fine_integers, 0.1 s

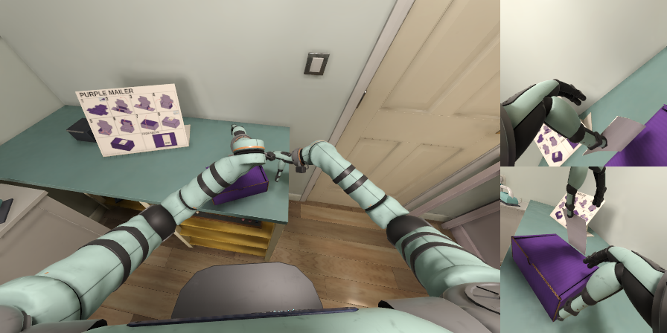R 481 -97 117, -15 47 -87, 79 59 18, 81, tips 13 -9 104, 18 88 105, 4 88 105. L 534 17 214, 43 19 -88, -88 -14 -46, 68, tips 12 2 104, 17 -78 105, 3 -78 105. Base. Head -3 49. Camera 90 -5 623, 63 -3 -77, -5 -100 0
48078,-9728,11677,-11738,-24708,-5286,8060,1270,-867,10385,1790,8779,10471,363,8792,10540,53425,1676,21441,-20728,17165,-2997,6760,1222,224,10421,1749,-7756,10527,336,-7835,10541,0,0,0,-510,8476

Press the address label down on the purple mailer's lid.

48004,-9415,11215,-11738,-24704,-5288,8060,1279,-840,10394,1782,8782,10496,365,8813,10537,53146,1337,20512,-20621,16679,-2942,6758,1201,218,10424,1745,-7774,10525,340,-7854,10542,-1,3,0,-511,8470
